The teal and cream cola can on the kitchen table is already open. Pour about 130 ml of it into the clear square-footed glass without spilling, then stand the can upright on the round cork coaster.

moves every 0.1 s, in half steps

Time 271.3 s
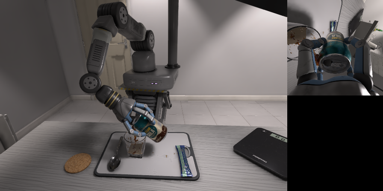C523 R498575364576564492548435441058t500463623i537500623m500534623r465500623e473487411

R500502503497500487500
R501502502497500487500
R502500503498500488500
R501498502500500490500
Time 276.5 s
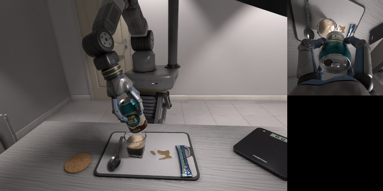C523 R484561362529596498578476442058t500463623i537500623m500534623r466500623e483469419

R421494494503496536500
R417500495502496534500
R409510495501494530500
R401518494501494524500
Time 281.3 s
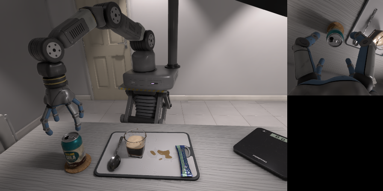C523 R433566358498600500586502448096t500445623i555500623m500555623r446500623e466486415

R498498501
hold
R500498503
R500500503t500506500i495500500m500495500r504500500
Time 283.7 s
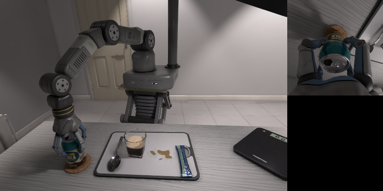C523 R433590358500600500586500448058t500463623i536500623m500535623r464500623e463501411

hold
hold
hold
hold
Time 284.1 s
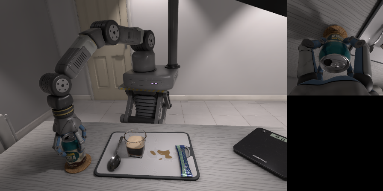C523 R433590358500600500586500448058t500463623i536500623m500535623r464500623e463501411

R498494501
R501484502
R505470503
R515452503498502501500
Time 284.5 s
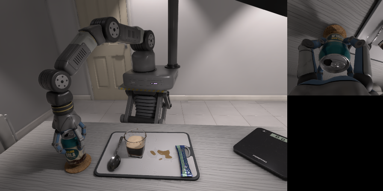C523 R434586358500600499586500448058t500463623i536500623m500535623r464500623e464498411

R529440505500504500500
R551436506500504500500
R570440508500504500500
R584446510500504497500
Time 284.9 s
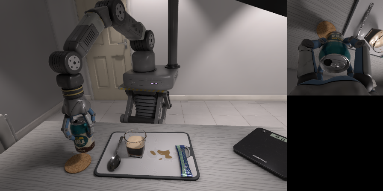C523 R446574359499600499584500446058t500463623i536500623m500535623r464500623e470484414

R590454510500506497500
R591462509501506494500
R594466509501504492500i471499489r530499488
R596472511501504489500i471499489r530499488
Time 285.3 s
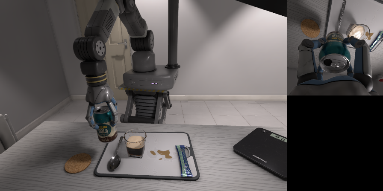C523 R467566361504600499582497442058t500463623i536500623m500535623r464500623e480473417

R596480511500504487500i471499488r530499488
R596488511497504487500i471499488r530499488
R594492512498504488500i471499488r530499488
R583496511500504490500i471499489r530499488
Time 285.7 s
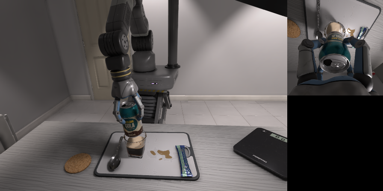C523 R488564363512599498579490440058t500463623i536500623m500535623r464500623e488468419

R569498509500504490500i471498489r530498488
R550496509499502493500i471498489r530498488
R533496507499502496500i471498489r530498488
R517496505499502496500i471498489r530498488
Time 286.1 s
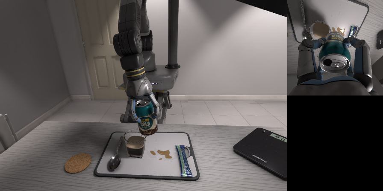C523 R498565364516599497577486438058t500463623i536500623m500535623r464500623e493466420

Ri471498489r530498488
Ri471498489r530498488
Ri471498489r530498488
Ri471498489r530498488
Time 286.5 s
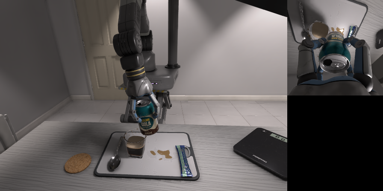C523 R498564364517599497577485438058t500463623i536500623m500535623r464500623e493466420

Rt500521493i471498489r530498488
Ri471498489r530498488
Ri471498489r530498488
Ri471498489r530498488
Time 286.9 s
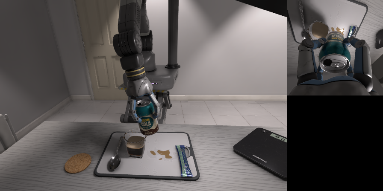C523 R498564364517599497577485438058t500463623i536500623m500535623r464500623e493466420

Ri471498489r530498488
Ri471498489r530498488
Ri471498489r530498488
R495500504499500493500i471498489m499472489r530498488
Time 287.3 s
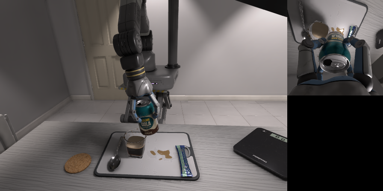C523 R498565364517598497577485438058t500463623i536500623m500535623r464500623e493466420

R492504503497500477500i471497489m499472489r530497488
R488506504497500467500i471497489m499472489r530497488
R487506503496500463500i471497489m499472489r530497488
R492508503496500463500i471497489m499472489r530497488
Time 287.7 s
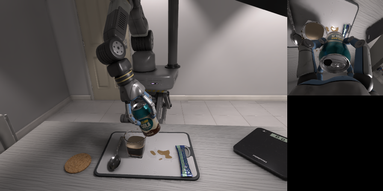C523 R497566365541591496571465439058t500463623i536500623m500535623r464500623e486469418

R498514504496500463500i471497489m499472489r530497488
R502522503496500463500i471497489m499472489r530497488
R501530502494500464500i471497489m499472489r530497488
R501530502494500464500i471497489m499472489r530497488
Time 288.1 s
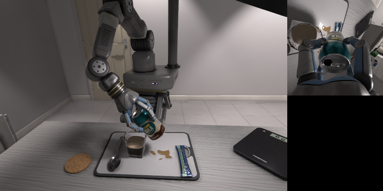C523 R498572365564577493559445440058t500463623i535500623m500535623r464500623e478477414

R501524502496500463500i471497489m499472489r530497488
R501518502496500463500i471497489m499472489r530497488
R502512503496500463500i471497489m499472489r530497488
R502508503496502463500i471497489m499472489r530497488
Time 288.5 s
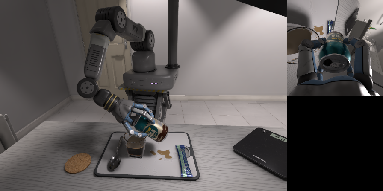C523 R499576365583555491541430442058t500463623i536500623m500535623r464500623e471490410

R504504502496502463500t500523493i469500488m500470488r531500488
R504500502496500470500
R502496503498500484500
R502496503498500491500
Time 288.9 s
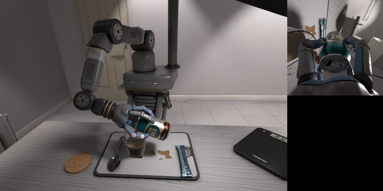C523 R500576365591540490527422443058t500463623i535500623m500535623r464500623e467500409

R501496502499500493500
R500496503499500493500
R500496503
R500496503499500496500
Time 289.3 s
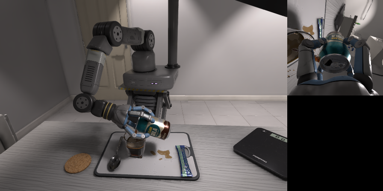C523 R500575365593536490524421444058t500463623i535500623m500535623r464500623e467502409

R498496501499500493500
R498496501499500493500
R498496501499500493500
R500496503499500493500
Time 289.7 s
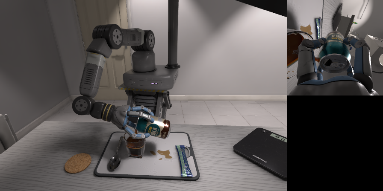C523 R500575364595531490520420444058t500463623i535500623m500535623r464500623e466504409

R500496503498500494500
R500498503500500503500
R500500503501500517500
R500500503502500529500
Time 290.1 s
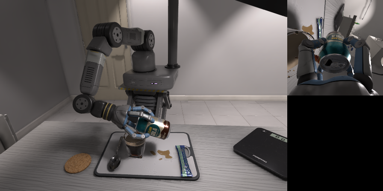C523 R500576364592537490525421444058t500463623i535500623m500535623r464500623e466503409

R497498502504500530500
R494496502504500530500
R492492503503500533500
R495488504503500533500
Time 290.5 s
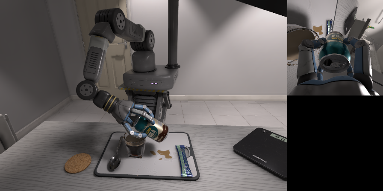C523 R498576365580559491543431442058t500463623i535500623m500535623r464500623e470492410

R497484502502500532500
R498484501503500526500
R497488502502500516500
R500492503
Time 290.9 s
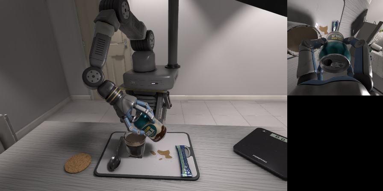C523 R498574365570571492554440441058t500463623i535500623m500535623r464500623e475483412

R498494501501498502500
hold
R500498503500500500500
hold
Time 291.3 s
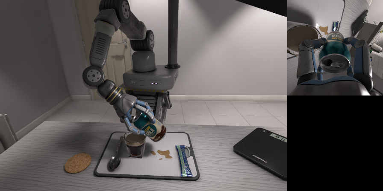C523 R498574365570571493554441441058t500463623i535500623m500535623r464500623e475483412

hold
R501488502501500504500
R504478502500500510500
R507468502501500517500
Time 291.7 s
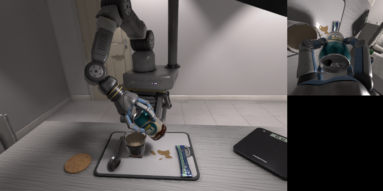C523 R499571365566575493557444440058t500463623i535500623m500535623r464500623e476480413

R506462501503500523500
R494458499504498528500
R480458498503496533500
R458462495503496536500
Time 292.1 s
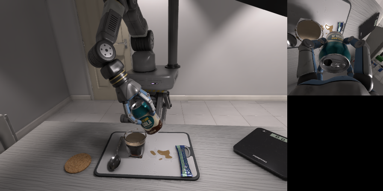C523 R496563364547588496569460440058t500463623i535500623m500535623r464500623e482471417

R441468493503496536500
R430478492502496534500
R425486493502496534500
R422492495503496536500
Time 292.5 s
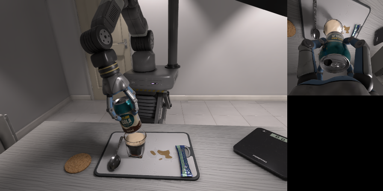C523 R480560362522597498579481442058t500463623i535500623m500535623r464500623e483468419

R419500495503496536500
R411510494501494530500
R403518493500494526500
R399524496500496516500
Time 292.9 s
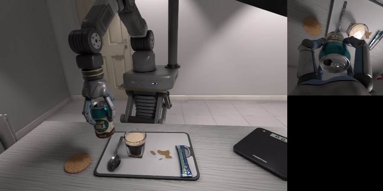C523 R460563360501600500583499445058t500463623i535500623m500535623r464500623e480472417

R399528496499496508500
R401534497500496503500
R408540497500496503500
R428548499498496501500
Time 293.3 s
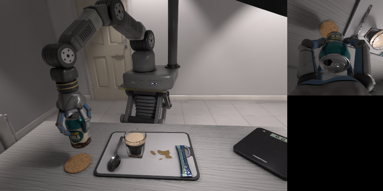C523 R439571358499600500585501447058t500463623i535500623m500535623r464500623e469483414

R452552500
R476544501
R491532502
R498516501
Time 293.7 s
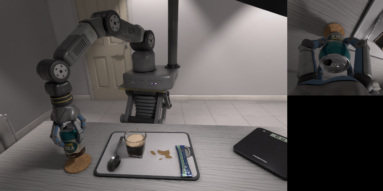C523 R434581358499600499585500448058t500463623i535500623m500535623r464500623e465493412

R501504502
hold
hold
hold
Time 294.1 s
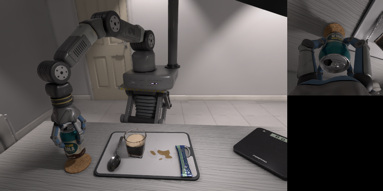C523 R434581358499600499585500448058t500463623i535500623m500535623r464500623e465493412

hold
R501496502
hold
R501496502
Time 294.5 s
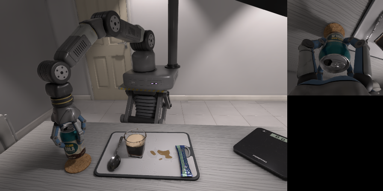C523 R435581358499600499585500448058t500463623i535500623m500535623r464500623e465493412

hold
hold
R495510504
R494524505
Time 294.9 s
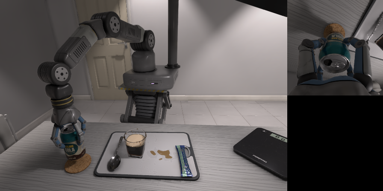C523 R434583358499600499585500448058t500463623i535500623m500535623r464500623e465494412

R492532503
R495532504
R497526502
R500518503
